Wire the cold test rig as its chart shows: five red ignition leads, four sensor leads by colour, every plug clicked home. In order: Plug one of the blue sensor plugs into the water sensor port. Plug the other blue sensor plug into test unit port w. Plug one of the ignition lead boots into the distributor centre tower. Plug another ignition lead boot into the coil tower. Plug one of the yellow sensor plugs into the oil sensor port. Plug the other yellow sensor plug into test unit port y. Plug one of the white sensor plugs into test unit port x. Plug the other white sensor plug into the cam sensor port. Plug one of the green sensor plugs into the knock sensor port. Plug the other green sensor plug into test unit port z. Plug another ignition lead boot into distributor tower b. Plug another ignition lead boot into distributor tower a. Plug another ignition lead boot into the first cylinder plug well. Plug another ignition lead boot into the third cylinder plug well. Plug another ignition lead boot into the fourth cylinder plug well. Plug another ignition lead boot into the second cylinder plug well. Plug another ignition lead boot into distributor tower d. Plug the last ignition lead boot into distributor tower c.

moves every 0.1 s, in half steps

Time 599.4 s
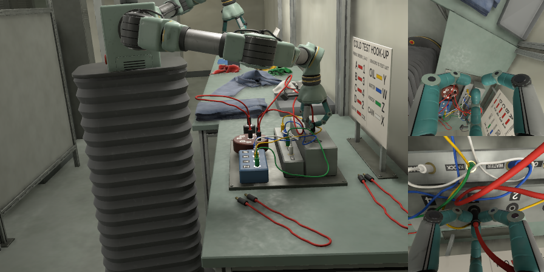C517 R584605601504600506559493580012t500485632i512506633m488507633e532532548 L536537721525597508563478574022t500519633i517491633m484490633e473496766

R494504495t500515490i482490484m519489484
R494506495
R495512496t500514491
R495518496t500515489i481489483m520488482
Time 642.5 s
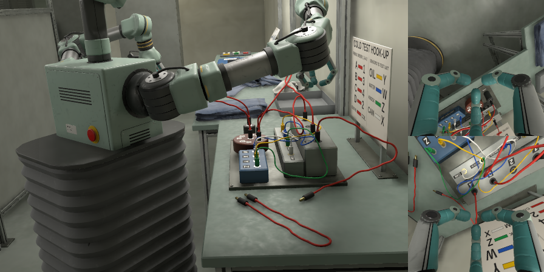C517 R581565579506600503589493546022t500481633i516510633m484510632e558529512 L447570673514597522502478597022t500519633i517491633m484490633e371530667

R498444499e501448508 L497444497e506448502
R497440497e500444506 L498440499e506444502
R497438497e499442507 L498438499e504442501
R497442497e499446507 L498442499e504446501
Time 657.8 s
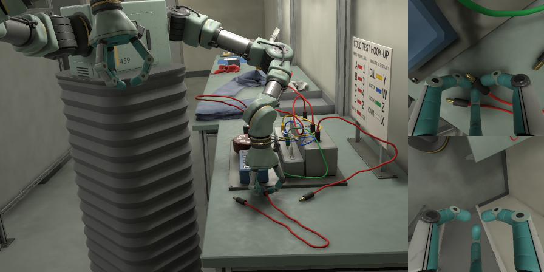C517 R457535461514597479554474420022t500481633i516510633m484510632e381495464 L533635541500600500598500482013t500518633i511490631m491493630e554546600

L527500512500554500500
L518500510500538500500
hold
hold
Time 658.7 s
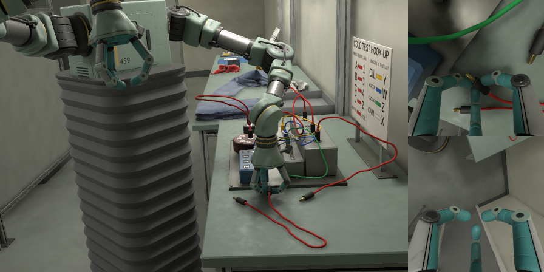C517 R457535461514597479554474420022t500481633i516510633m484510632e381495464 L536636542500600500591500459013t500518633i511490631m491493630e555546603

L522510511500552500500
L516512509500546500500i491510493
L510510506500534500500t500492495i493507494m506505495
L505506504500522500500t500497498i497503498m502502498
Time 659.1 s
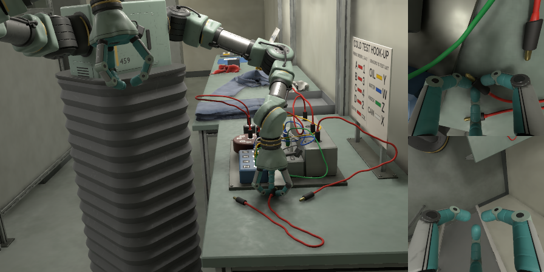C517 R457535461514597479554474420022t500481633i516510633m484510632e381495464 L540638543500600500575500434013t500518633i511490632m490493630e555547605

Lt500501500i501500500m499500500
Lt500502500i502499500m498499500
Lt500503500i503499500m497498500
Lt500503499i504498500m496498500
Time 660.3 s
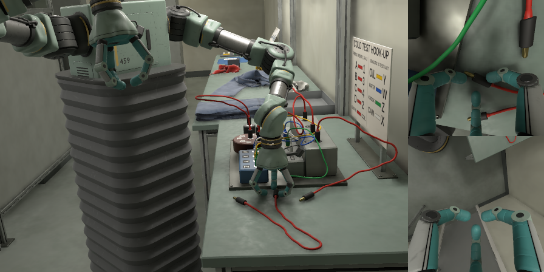C517 R457535461514597479554474420022t500481633i516510633m484510632e381495464 L540636543500600501572500431036t500528633i523487632m478488632e556546605

L497436500501488496500i496502500
L497426497508472491500t500498498i496502498m503502498
L495422493512456486500t500496497i492505495m508504495
L496424489514442480500t500501500i499501500m501501500
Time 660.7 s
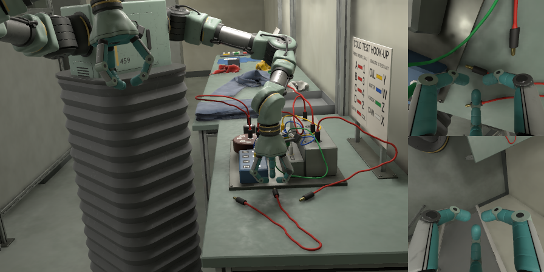C517 R457535462514597479554474420022t500481633i516510633m484510632e381495464 L540625543504600503580499440024t500521631i517490631m484491630e558539603

L493434486514436478500t500498499i496503498m504502498
L493448486514434475500t500501501i501499502m499499502
L493460486512434473500t500500501i502498502m497498502
L494472485509434471500t500501502
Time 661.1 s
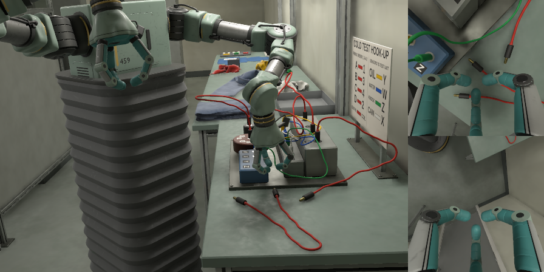C517 R457535461514597479554474420022t500481633i516510633m484510632e381495464 L539616541513598514595491471022t500521631i516491631m485491631e556530592

L494480485507436470500
L493488484506436468500
L494496485504436467500
L493504484501438464500
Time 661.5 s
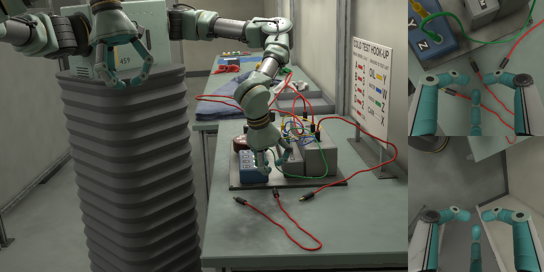C517 R457535461514597479554474420022t500481633i516510633m484510632e381495464 L539614538523594524597475506026t500521633i518489632m482490632e551525581

L494512485500438463500
L493520486498440462500
L495530488498440459500
L493544489497442458500
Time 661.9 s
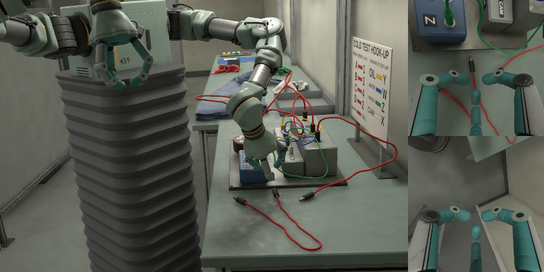C517 R457535461514597479554474420022t500481633i516510633m484510632e381495464 L538616536531589533585458533026t500521633i518489632m482490632e543525569

L495556488495446459500
L496560492494458466500e442570464
L497556497495472475500e454570480
L499538502
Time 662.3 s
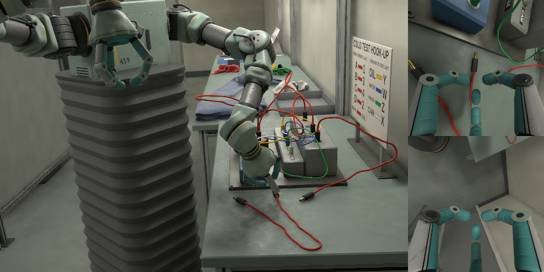C517 R457535461514597479554474420022t500481633i516510633m484510632e381495464 L538626534540582542559442556026t500521633i518489632m482490632e533534562

L499518504498494493500
L500504503
hold
hold
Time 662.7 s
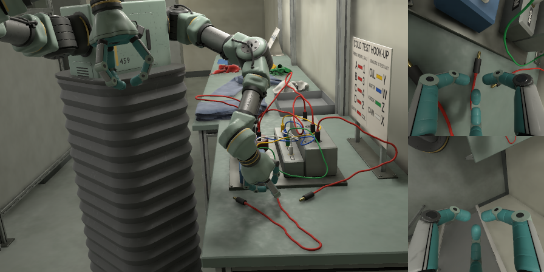C517 R457535461514597479554474420022t500481633i516510633m484510632e381495464 L538629534541581543556441558026t500521633i518489632m482490632e532537562

hold
L504502508500484500500
L507506514500466500500
L510508519500452500500
L510508519499446502500
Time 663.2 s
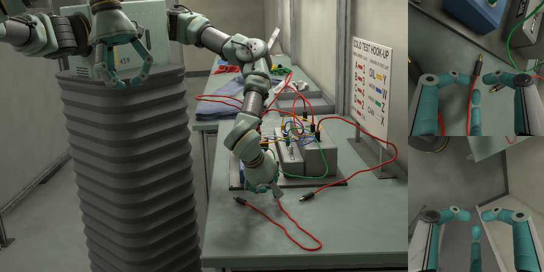C517 R457535461514597479554474420022t500481633i516510633m484510632e381495464 L538630535535581548547441565026t500521633i518489632m482490632e531539562

L512510520499446502500
L512510520499446502500
L512510520500446500500
L512508520500446500500
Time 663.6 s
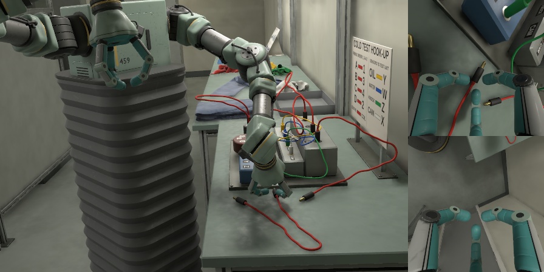C517 R457535461514597479554474420022t500481633i516510633m484510632e381495464 L540632538518581556526441577026t500521633i518489632m482490632e531542563

L512510520500446500500e489538509
L512510520498448499500e491536508
L507516519500462500500e485536508
L503520515
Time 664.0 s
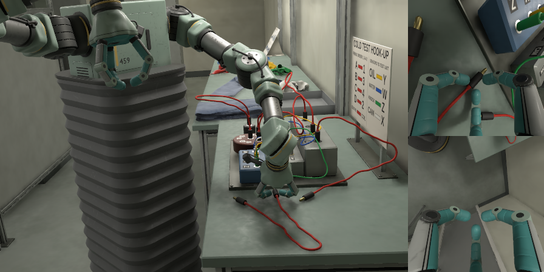C517 R457535461514597479554474420022t500481633i516510633m484510632e381495464 L541634541502581559503441581026t500521633i518489632m482490632e530547565

L499518510
L498514506t500495500i497502500m503502500
L499506504t500494500i496503500m504502500
L498506506
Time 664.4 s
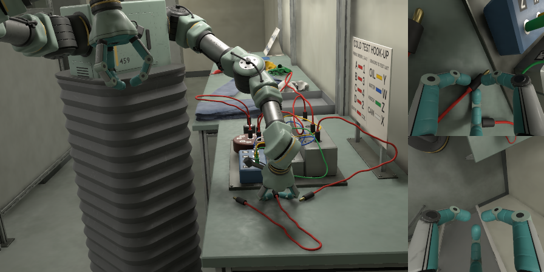C517 R457535461515597479554474420022t500481633i516510633m484510632e381495464 L541637541500581559500441581020t500518633i516491632m484492632e528550564

L499506507t500501500i496502501m500499501
L499508507i496502500
L499510507t500500499i499500500m501500500
L499510507500500500500t500496498i496500497m505501498
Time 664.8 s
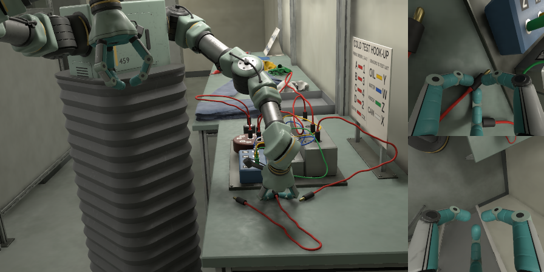C517 R457535461515597479554474420022t500481633i516510633m484510632e381495464 L541637541500581559500441581018t500519632i513494633m484493632e527550564

Lm505500498
Li497499498
L498500509
L498490509
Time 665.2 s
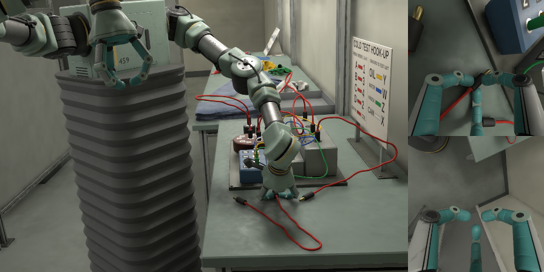C517 R457535462515597479554474420022t500481633i516510633m484510632e381495464 L541637541501581559500441581017t500519632i513494631m485494631e527550564

L498478509
L499464507
L499452507i496501498m504501498
L498448506i495502497m505502497
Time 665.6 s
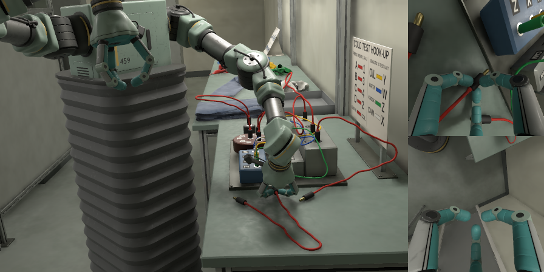C517 R457535461514597479554475420022t500481633i516510633m484510632e381495464 L542633541500581559500441581015t500515631i513493632m485493632e532546566

L498452506t500498499i494502497m506502497
L499460504i493503496
L499472504t500497499m507503496
Li492503495m508503495
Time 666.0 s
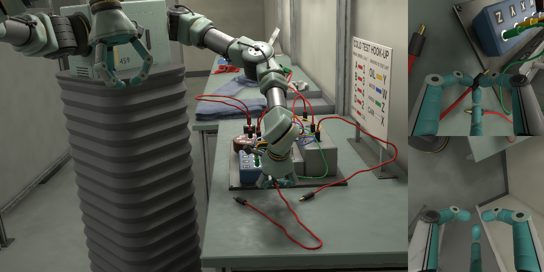C517 R457535461515597479554474420022t500481633i516510633m484510632e381495464 L541627542500581559500441581014t500514630i513494632m486493631e536541567

hold
Li491503494
hold
Lm509503495
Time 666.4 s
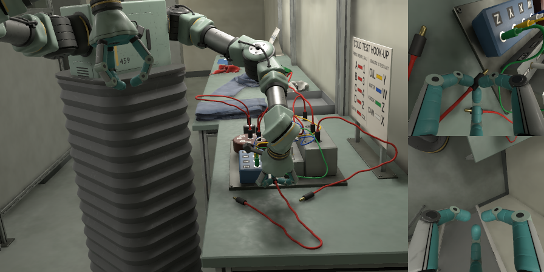C517 R457535461514597479554474420022t500481633i516510633m484510632e381495464 L541626542500581559500441581013t500514630i513494632m486493631e536540567

hold
hold
L500498503
hold
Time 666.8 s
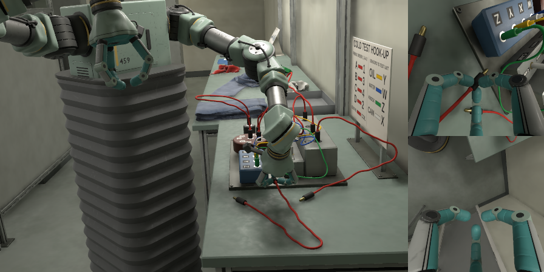C517 R457535461514597479554474420022t500481633i516510633m484510632e381495464 L541626542500581559500441581013t500514630i513494631m486493632e536540567

L500490503497506500500i492502495
L500474506492514501500
L502452507486528501500
L505432510479542503500
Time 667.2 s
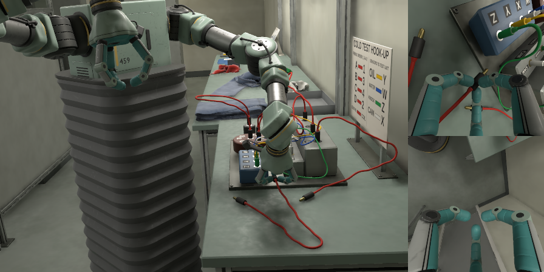C517 R457535461514597479554474420022t500481633i516510633m484510632e381495464 L541625542502582557504443582013t500514630i513494631m486493632e539537569

L505420512475552505500i491502495
L507414516474556506500t500499500m509502494
L510414522475558508500m510503494
L512416526477558512500i491502494
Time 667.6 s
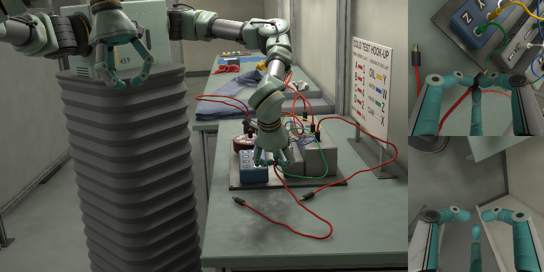C517 R457535461514597479554474420022t500481633i516510633m484510632e381495464 L543611543516590541532456584013t500514630i513494631m486493632e550525579

L517418533478558513500
L520422538479558516500
L523426543479558516500
L527430549480558517500m510502493
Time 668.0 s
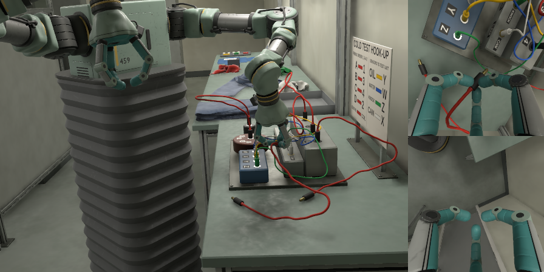C517 R457535461515597479554474420022t500481633i516510633m484510632e381495464 L546599548519595523561470573013t500514630i513494631m486493632e559518596

L530432554483558517500i490502494m511503493
L532436558486560520500
L534440563489560519500i490501494m510502493
L535446564490560521500
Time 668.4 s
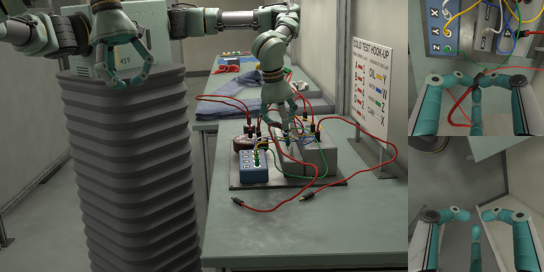C517 R457535462514597479554474420022t500481633i516510633m484510632e381495464 L551589556515599509584483551013t500514630i513494632m486493632e564515616

L537450568492560519500t500498499i489502493m512503492
L540454568493560518500t500499500i490502494m511502493
L540458571494562519500t500500501i490501494
L543464573497562519500
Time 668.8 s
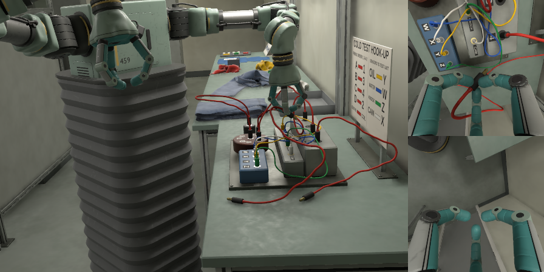C517 R457535462514597479554474420022t500481633i516510633m484510632e381495464 L557581566506600501598494521013t500513630i513494632m486493632e565515635

L544468574500562518500
L546470576500562518500
L546470578503562518500t500499499i488502492m512503491
L549472584503562518500t500498499i487503492m514503491
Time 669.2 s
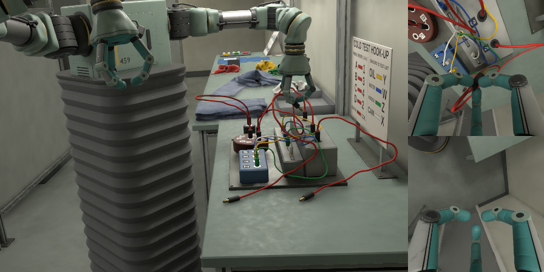C517 R457535462514597479554474420022t500481633i516510633m484510632e381495464 L564577578495600501599505487013t500513630i513494632m486493632e563515648

L550474590506562518500t500497499i486503491m514504490
L555478593506562518500
L555482599509562518500
L557488603511560518500t500498499
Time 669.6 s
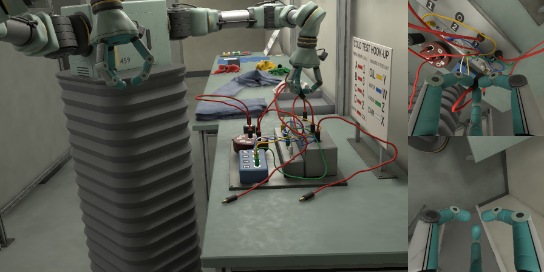C517 R457535462514597479554474420022t500481633i516510633m484510632e381495464 L573573593486599507588515455013t500513630i513493632m486493632e560514657

L555496605513558516500i486503490
L555506605516554519500m515503490
L552518602520550520500
L549532600527546523500
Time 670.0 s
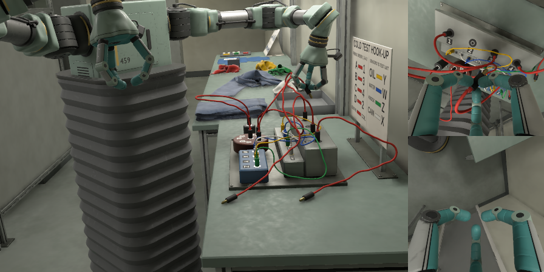C517 R457535462514597479554474420022t500481633i516510633m484510632e381495464 L581573608481597517571526434013t500513630i513493632m486493632e559515661

L540548586533540526500
L528564566541532529500
L513576543545524530500
L499580523546518529500e525534387
